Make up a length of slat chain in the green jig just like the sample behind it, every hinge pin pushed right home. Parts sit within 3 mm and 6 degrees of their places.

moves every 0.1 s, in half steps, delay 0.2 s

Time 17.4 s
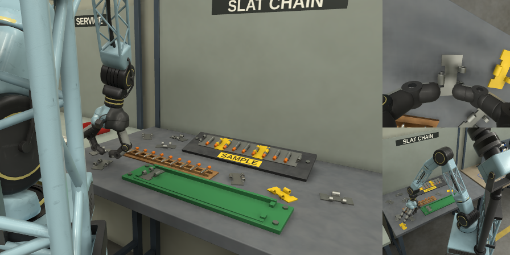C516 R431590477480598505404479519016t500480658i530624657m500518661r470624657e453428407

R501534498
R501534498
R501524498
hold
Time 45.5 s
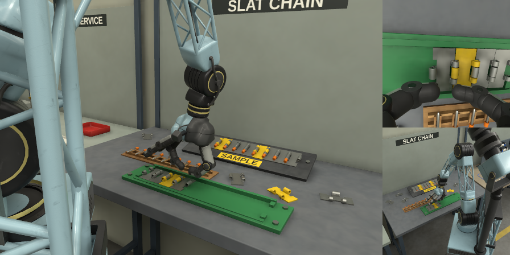C516 R499586444484598510416481551016t500479658i530625657m500518660r470625657e478422379

R461498617500478500500
R461500617502476501500
R461500617502476501500
R461500617502476501500
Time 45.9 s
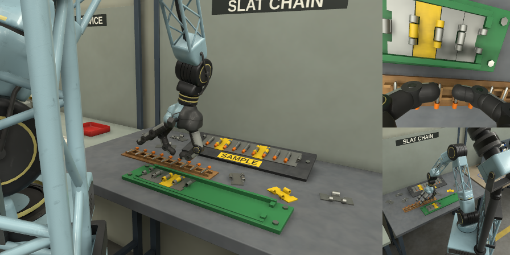C516 R490584467482598508411481540016t500479658i530625657m500518660r470625657e477427392

R459500616502476501500
R460500614503476500500
R459500616503478500500
R459500616500478500500
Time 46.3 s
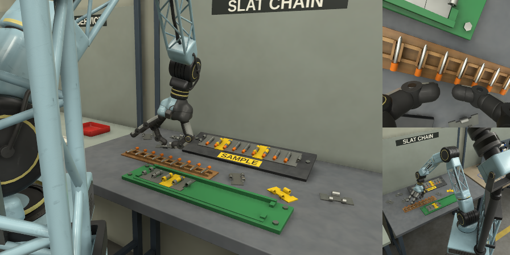C516 R482584492480598504405480524016t500479658i530625657m500518660r470625657e478436407

R459500616500476500500
R461500617503476500500
R459500616503476500500
R459500616502478501500
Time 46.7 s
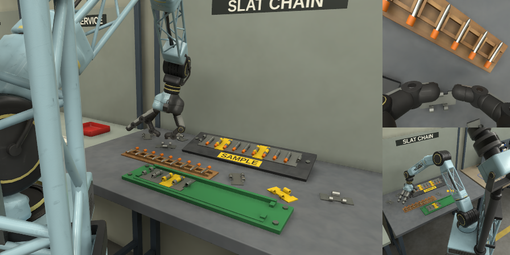C516 R473584517480598501402480507016t500479658i530625657m500518660r470625657e477448423

R462502615502480501500
R463504611503484500500
R462506605503488500500
R467510592503492500500
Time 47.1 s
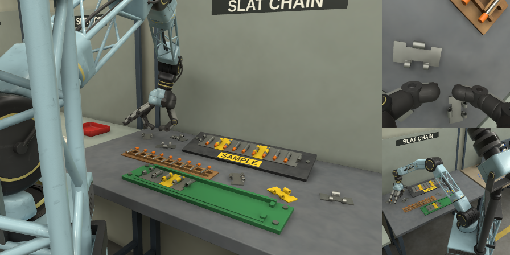C516 R464584541479598497403479490016t500479658i530625657m500518660r470625657e474465439

R474516575
R485522546
R492524521501500498500
R498516506
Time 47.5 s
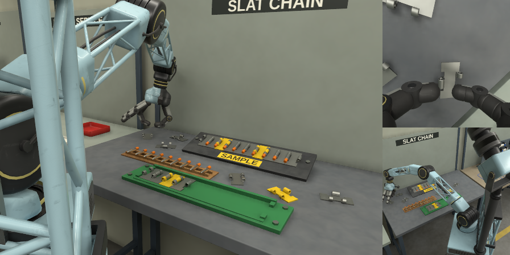C516 R457586561479598496404479484016t500479658i530625657m500518660r470625657e467484453

hold
hold
R503498500
hold
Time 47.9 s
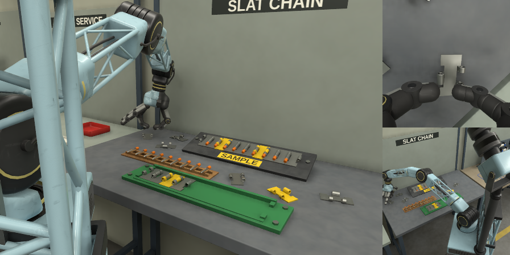C516 R456590564480598496403480484016t500479658i530625657m500518660r470625657e465488455

hold
R500516500
R501532498
R503540500
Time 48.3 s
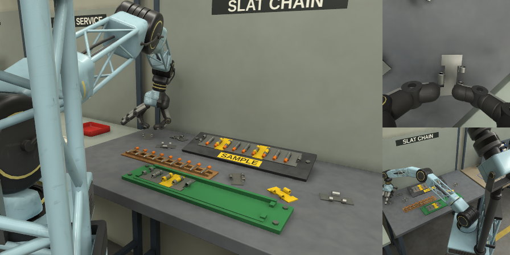C516 R456590564480598497403480484016t500479658i530625657m500518660r470625657e465488455

R503530500
R500518500
hold
hold
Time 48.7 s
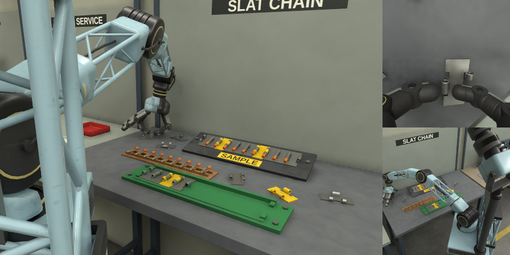C516 R457597564480598497403480484016t500479658i530625657m500518660r470625657e466492456

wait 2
Rt500502500m500498500
Rt500505500m500495500
hold
Rt500504500m500495500
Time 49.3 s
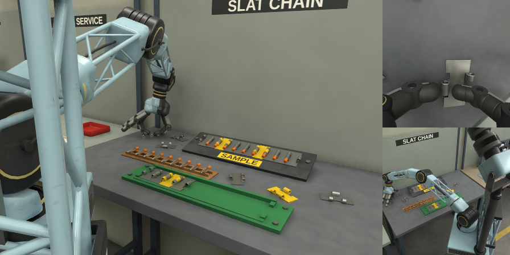C516 R456597564480598497403480484014t500480658i530625657m500517660r470625657e466492456

Rt500504500m500495500
Rm500495500
Rt500499500m500499500
Rt500504496i500497503m500491494r500497503
Rt500510493i500493506m500482488r500493506
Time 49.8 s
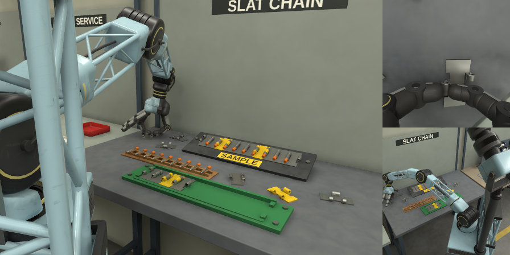C516 R456597564480598497403480484005t500484658i530625657m500512661r470625657e466492456

Rt500515490i500493506m500477483r500493506
Ri500492506m500477484r500492506
Rt500516490i500492506m500476483r500492506
Ri500492506r500492506
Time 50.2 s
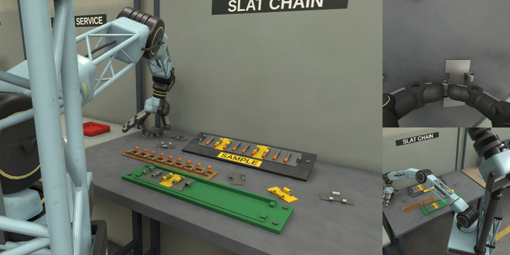C516 R456597564480598497403480484004t500484658i530619662m500511660r470619662e466492456

Ri500492505r500492505
Ri500492505r500492505
R500496500i500492505m500475483r500492505
R501480498i500492505r500492505
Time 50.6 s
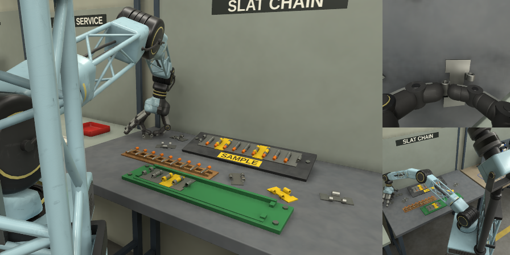C516 R456597564480598497403480484004t500484658i530611668m500512660r470611668e466492456

R502462494
R508448479
R516448460500502500500
R529456432499506502500
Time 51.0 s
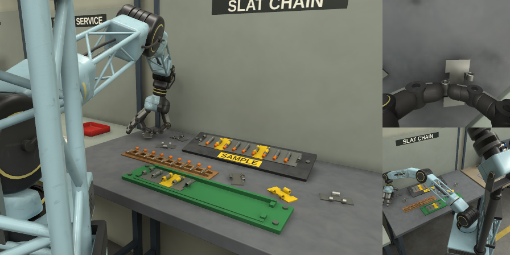C516 R457593563480598497403480484004t500484658i530601674m500512661r470601674e466489455

R536470408499508502500
R544484394500512500500
R546492388500518500500
R545498385499520502500
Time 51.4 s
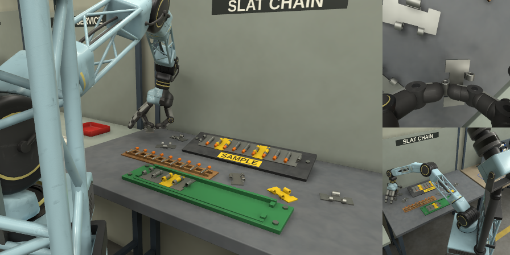C516 R462585550480598498403480487004t500484658i530600674m500512661r470600674e471472445

R545498385499522502500e518424427
R545498385499522502500
R545498385497522500500
R548500384497522500500
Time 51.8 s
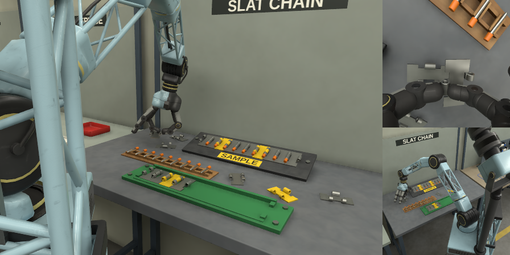C516 R472584526479598502402479501004t500484658i530600674m500512661r470600674e477453428

R547498386497522500500
R545498385498520499500
R545498385500520500500
R545500385499522502500
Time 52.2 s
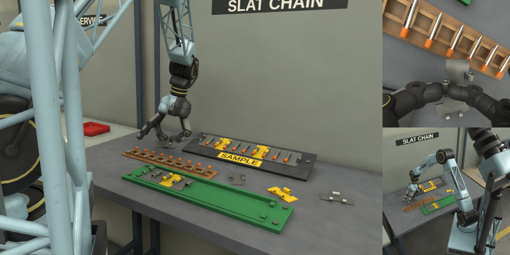C516 R482584502480598505404479518004t500484658i530600674m500512661r470600674e480440412

R548498384497522500500
R545500385497522500500
R545500385498522499500
R545500385498520499500
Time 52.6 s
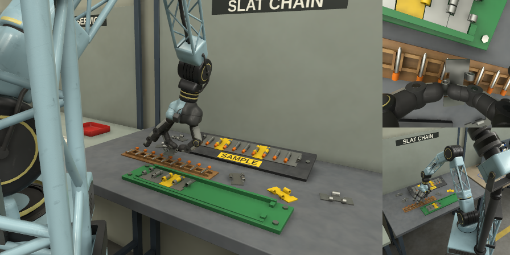C516 R492584477481598508408479533004t500484658i530600674m500511661r470600674e481431397

R546498388499518502500
R546500388499516502500
R545504389497512500500
R536506405498506499500
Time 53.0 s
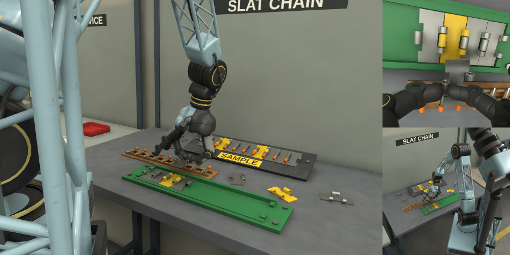C516 R502584453482598511414479546004t500484658i530600674m500511661r470600674e481425382

R529512425
R519516452
R512520477
R503514492
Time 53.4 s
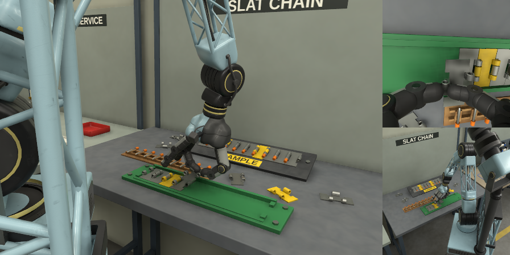C516 R510586433483598512417479551004t500484658i530600674m500511661r470600674e483422372

hold
hold
R499500502500502500500
R500500500
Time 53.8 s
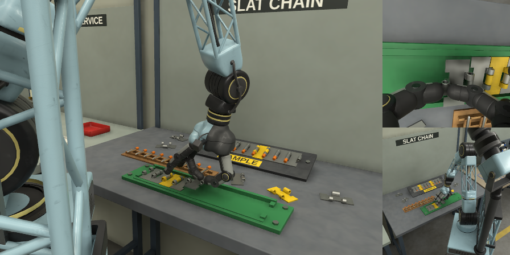C516 R512588430483598511417480551004t500484658i530600674m500511661r470600674e485423372

hold
R500506500500500503500
R502516501502500504500
R503520502
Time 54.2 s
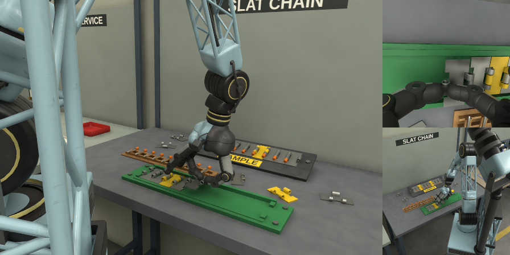C516 R512588430483598512417480552004t500484658i530600674m500511661r470600674e485423372

R502516501
R495512504
R494512505
R491508506
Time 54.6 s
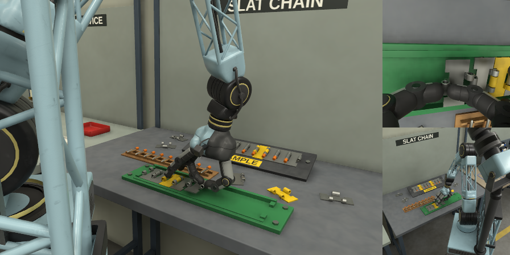C516 R512592430481597512417478552004t500484658i530600674m500511661r470600674e489426373

R491502506
R491500506
R495500504
R496500502
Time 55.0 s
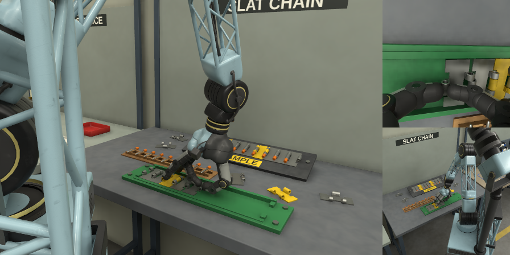C516 R510594431481597512417478552004t500484658i530600674m500511661r470600674e490426374

hold
hold
hold
Rt500509495m500485491
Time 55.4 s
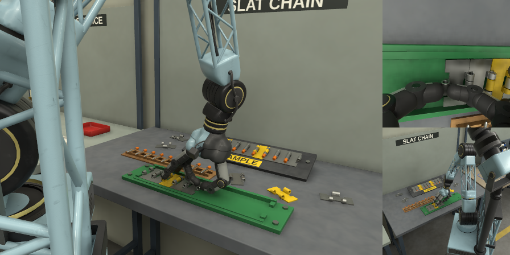C516 R509594432482598512417478552004t500484658i530600674m500511661r470600674e489426374

Rt500501499m500498499
Rt500499500m500501500
hold
Rt500498500m500502500
Rt500498500m500502500
Rt500495500i500502499m500505500r500502499
Ri500513492m500506500r500513492
Rt500497500i500515491r500515491
Rt500499500i500514491r500514491
Ri500511492r500511492
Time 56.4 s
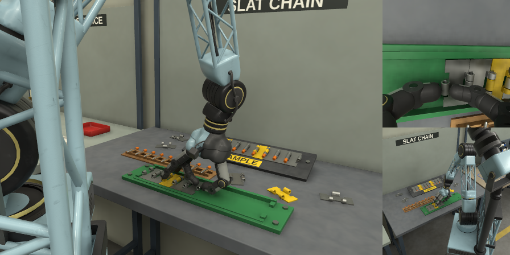C516 R509594432481597512417478552013t500480658i530603673m500516661r470603673e489426374

Ri500508493r500508493
Rm500500499
Ri500505496r500505496
R500490500i500508492r500508493
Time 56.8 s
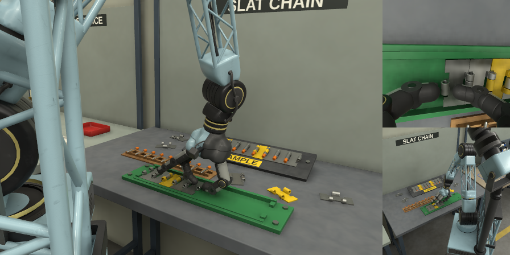C516 R509594432481597512417478552017t500479658i530618663m500519661r470618662e489426374

R499472504r500509492
R493460520500502500500i500505496r500505496
R482460549499506502500i500505496
R472468581500514500500
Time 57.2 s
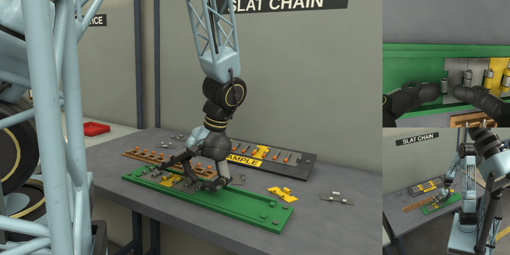C516 R509591432482597513417478552016t500479658i530621661m500519660r470623659e487425373

R465480605500528500500i500502498
R459490613500538500500
R460496611500542500500
R462500605500542500500
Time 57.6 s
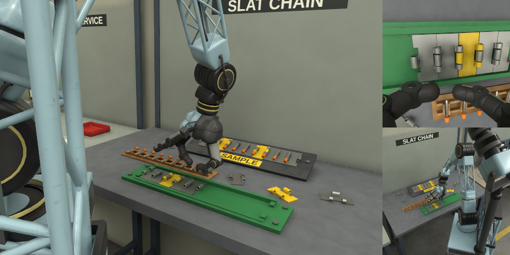C516 R504584447483598514424478561016t500479658i530624658m500519660r470624657e481423379

R464500599501540498500
R466500596501540498500
R467498594500540500500
R467498594500538500500
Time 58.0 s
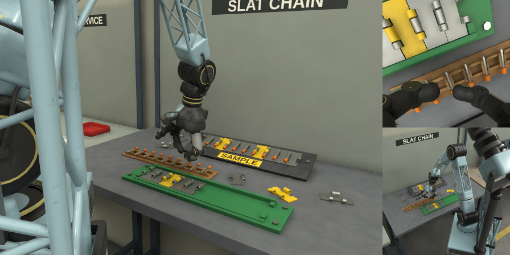C516 R496584470488598518446479581016t500479658i530623659m500519660r470625657e474426392

R466500596501538498500e446520562
R464500595501538498500e440522563
R464500595501538498500e439524562
R465500600501538498500e439530565
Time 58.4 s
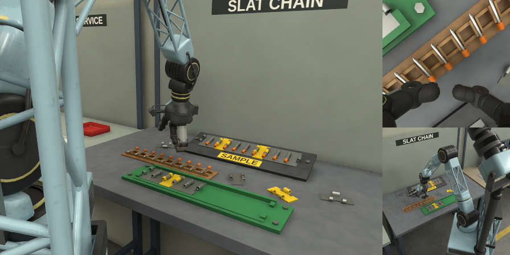C516 R489584490494598520472479594016t500479658i530623659m500519660r470625657e464430406

R461502610501536498500e438538569
R463508604501528498500e448542566
R469516588503516500500e464542558
R481520558503506500500
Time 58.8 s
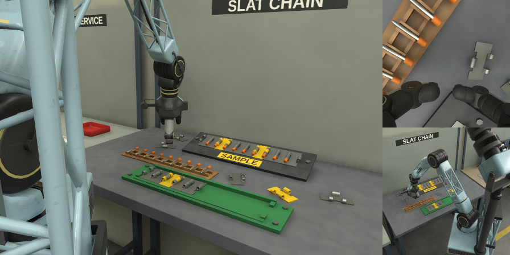C516 R481584512500598520499480598016t500479658i530623659m500519660r470625657e451436420

R491524530
R497520510
hold
hold
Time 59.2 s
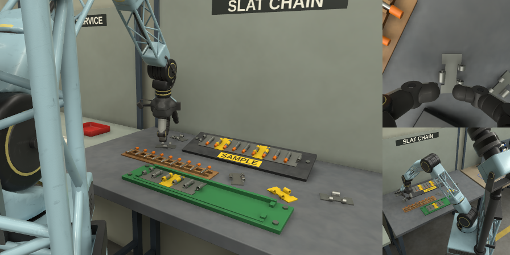C516 R476588526501598520506480598016t500479658i530623659m500519660r470625657e445444430

hold
R501502498
R501516498
R501532498
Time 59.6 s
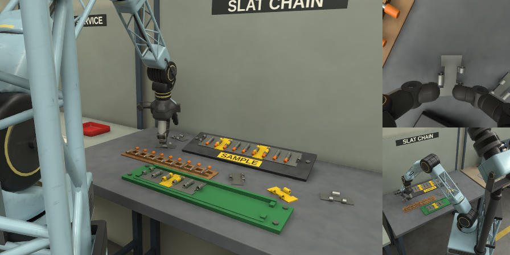C516 R476590526501598521506479598016t500479658i530623659m500519660r470625657e446444430

R501538498
R498532499
R498516499
hold
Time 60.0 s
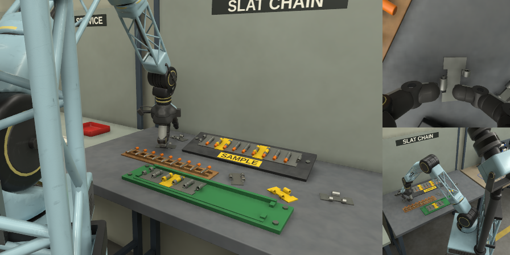C516 R476595526501598521506479598016t500479658i530623659m500519660r470625657e447447433

hold
hold
Rt500504500i500502498m500497500
Rt500505500m500495500
Rt500505500
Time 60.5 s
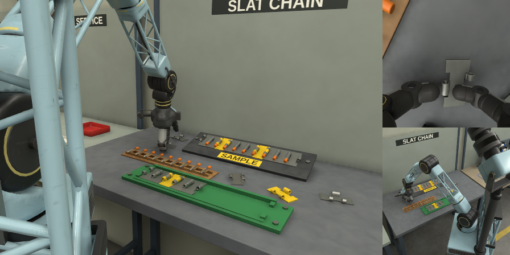C516 R476597525502598521506479598016t500479658i530623659m500519660r470625657e447448433

Rt500504500m500495500
Rt500504500m500495500
Rm500495500
Rt500499500m500500501
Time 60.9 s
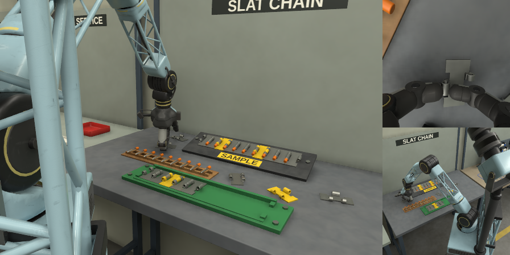C516 R476597525501598521506479598006t500484658i530622660m500513660r470625657e447448433

Rt500504496i500501499m500491495r500497502
Rt500510493i500498502m500483489r500494505
Rt500512492i500494505m500481487r500493506
Rt500514492i500493506m500479487r500492506
Ri500493505m500478486r500492506
Rt500515491i500495504r500492506
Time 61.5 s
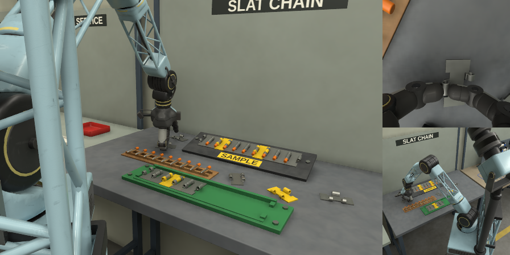C516 R476597525501598521506479598004t500484658i530619662m500512660r470620661e447448433

Ri500496503m500477484r500492505
Rt500515490i500494504m500476484r500492505
R500490500i500496502m500475483r500492505
R501472498t500516490r500492505
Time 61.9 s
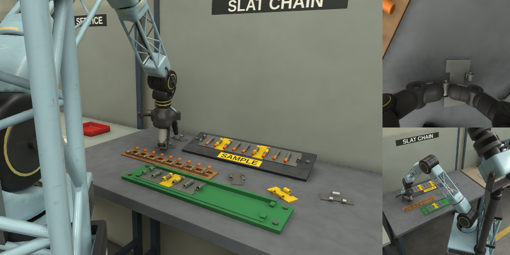C516 R476597525501598521506479598004t500485658i530612667m500512660r470611668e447448433

R505454486i500497502r500492504
R513444468500498500500i500493504
R526452440500490500500
R538466412499480502500i500496502m500475482r500496502
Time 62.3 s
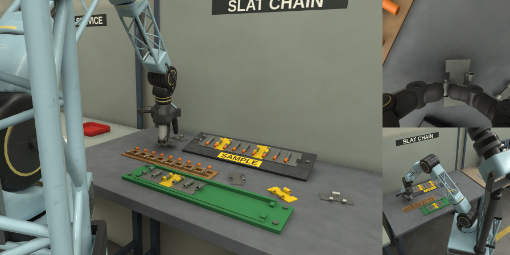C516 R476592525502598521506479598004t500485659i530608670m500512661r470601674e447445430

R546480398499472502500i500497501
R546490398500466500500
R544498401500464500500i500497501
R542500403499464502500i500496502
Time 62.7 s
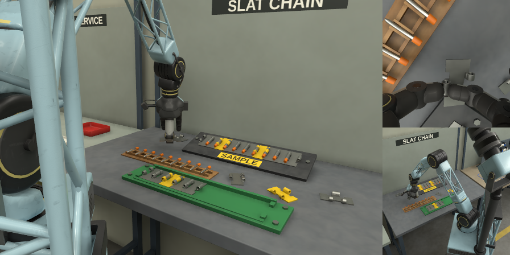C516 R484584508499598521493479597004t500485659i530601674m500512661r470596676e454435417

R544500401499464502500
R542500403500464500500
R542500403500464500500
R542500403497462500500
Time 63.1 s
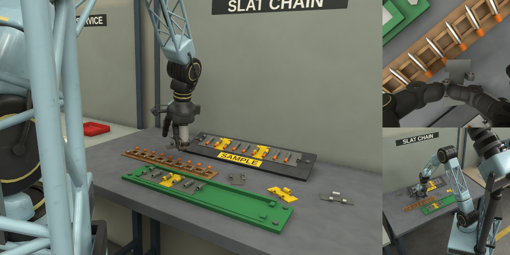C516 R493584487493598520467478592004t500485659i530597676m500512661r470595677e467429403

R544500401497462500500
R545498399499462502500
R547500393499462502500
R548500392500460500500
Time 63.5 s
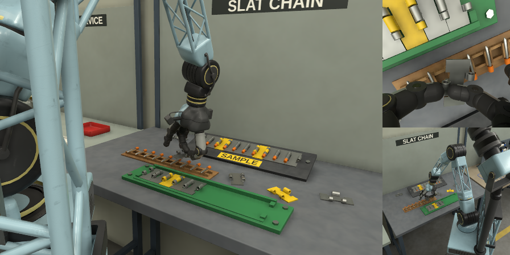C516 R502584466488598518443479579004t500485659i530596676m500512661r470595677e476426390

R547502389500464500500
R547502389499470502500
R542506403497480500500
R535512420498490499500
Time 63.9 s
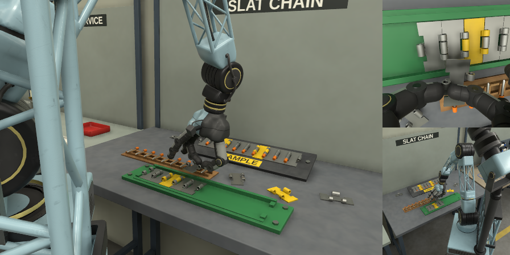C516 R512584443483598514423478560004t500485659i530596676m500512661r470595677e483424376

R523518447
R513520472
R504514491497500500500
hold
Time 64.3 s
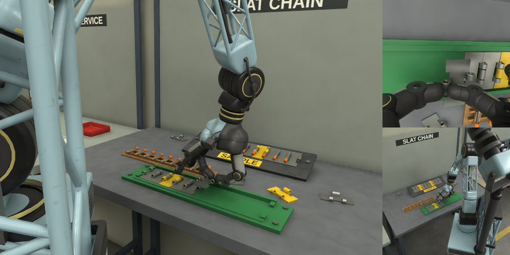C516 R519586426482598513417478552004t500485659i530596676m500512661r470595677e487424368

hold
hold
R502508501
R502516501e510508510
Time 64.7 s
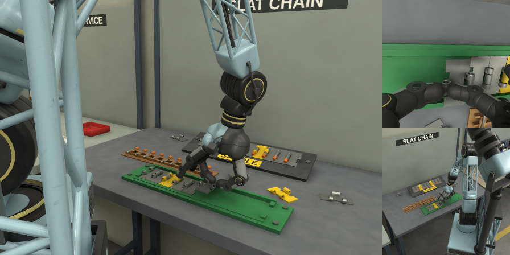C516 R520588425482598512418478552004t500485659i530596676m500512661r470595677e489425369

R502520501e512510511
R500516503e511508508
R495514504e510506507
R494510505e505504506
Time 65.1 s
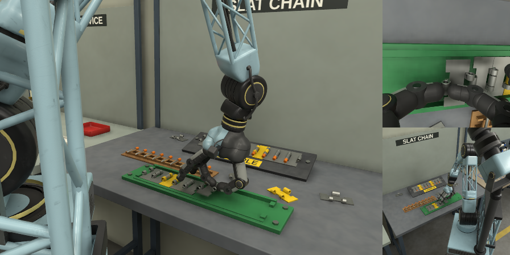C516 R520591425482598511418478552004t500485659i530596676m500512661r470595677e491426370

R490506507e501502506
R490502507e497500505
R491500506e498498503
R495500504e499498502
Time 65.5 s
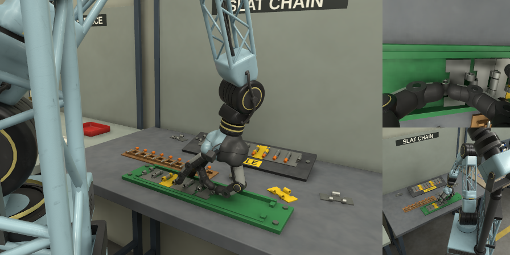C516 R519594426482598511417478552004t500485659i530596676m500512661r470595677e492427372

Re499500502
hold
hold
hold
